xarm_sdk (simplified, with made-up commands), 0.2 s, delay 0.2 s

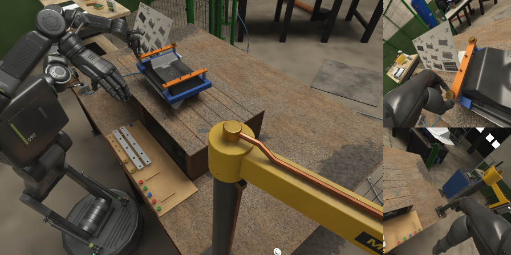R 429 71 639, 0 0 -100, 100 0 0, 96, tips 15 -12 123, 21 106 124, 4 106 125, -13 107 122, -28 104 102. L 151 659 398, 1 1 -100, 19 -98 -1, 11, tips 16 -29 124, 15 -65 126, 6 -44 75, -9 -41 67, -21 -40 61. Base. Camera 885 -399 1090, -27 63 -73, 94 33 -5
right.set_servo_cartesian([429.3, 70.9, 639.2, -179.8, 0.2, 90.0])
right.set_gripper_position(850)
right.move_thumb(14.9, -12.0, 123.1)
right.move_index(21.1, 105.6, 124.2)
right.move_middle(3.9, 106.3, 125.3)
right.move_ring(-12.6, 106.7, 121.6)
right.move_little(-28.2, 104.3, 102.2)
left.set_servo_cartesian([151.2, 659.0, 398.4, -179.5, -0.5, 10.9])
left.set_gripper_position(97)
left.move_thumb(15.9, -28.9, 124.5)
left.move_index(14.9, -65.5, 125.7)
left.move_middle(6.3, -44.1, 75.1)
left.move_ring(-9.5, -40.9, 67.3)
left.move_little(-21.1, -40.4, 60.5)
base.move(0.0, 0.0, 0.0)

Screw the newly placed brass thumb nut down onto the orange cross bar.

right.set_servo_cartesian([429.4, 70.9, 639.1, -179.7, 0.2, 90.0])
left.set_servo_cartesian([151.2, 658.9, 398.3, -179.5, -0.5, 11.0])
left.set_gripper_position(0)
left.move_thumb(9.1, -37.0, 123.6)
left.move_index(20.3, -58.2, 123.9)
left.move_middle(6.2, -44.2, 74.4)
left.move_ring(-9.4, -40.9, 67.4)
left.move_little(-20.8, -40.4, 59.7)
base.move(0.0, -0.2, 0.0)
